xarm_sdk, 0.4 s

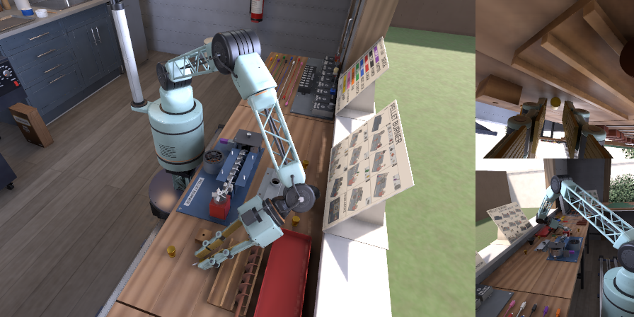R -757 -491 27, -54 67 -51, -78 -63 0, 27. Base. Camera -1151 -692 823, 72 21 -66, 30 -95 3
arm.set_servo_cartesian([-757.0, -490.7, 27.1, -179.9, 59.3, -51.0])
arm.set_gripper_position(130)
base.move(0.0, 0.0, 0.0)

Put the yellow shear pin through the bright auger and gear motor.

arm.set_servo_cartesian([-757.0, -490.8, 27.3, -180.1, 59.2, -51.0])
arm.set_gripper_position(0)
